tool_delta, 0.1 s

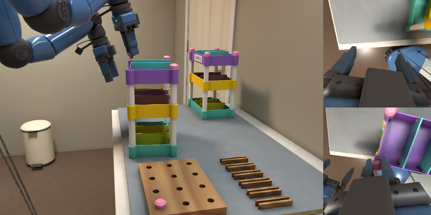R -98 85 937, 23 97 12, 47 0 -88, 22. L -198 197 1075, 29 96 -2, -6 0 -100, 94. Base. Camera 394, 0 29 96, 100 0 0

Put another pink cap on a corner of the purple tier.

R500500504500500500478 L500500500 B500500500
